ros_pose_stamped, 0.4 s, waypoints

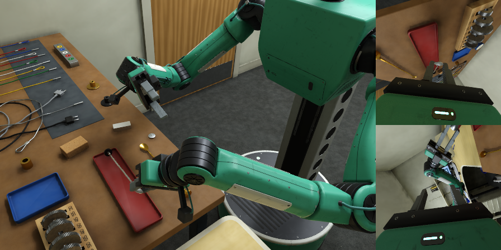R 612 -73 210, 13 99 0, -28 3 -96, 60. L 747 47 100, 34 -59 -73, 81 -20 55, 23. Camera 917 463 651, -46 -62 -64, -80 60 1
right_pose: {position: {x: 0.6120, y: -0.0732, z: 0.2102}, orientation: {x: -0.693, y: 0.147, z: 0.054, w: 0.704}}
right_gripper: {position: 0.0601}
left_pose: {position: {x: 0.7471, y: 0.0475, z: 0.0997}, orientation: {x: 0.776, y: 0.512, z: -0.021, w: 0.369}}
left_gripper: {position: 0.0226}

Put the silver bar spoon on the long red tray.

right_pose: {position: {x: 0.6122, y: -0.0729, z: 0.2102}, orientation: {x: -0.693, y: 0.147, z: 0.055, w: 0.704}}
left_pose: {position: {x: 0.7498, y: 0.0535, z: 0.0740}, orientation: {x: 0.723, y: 0.593, z: -0.156, w: 0.317}}
left_gripper: {position: 0.0003}
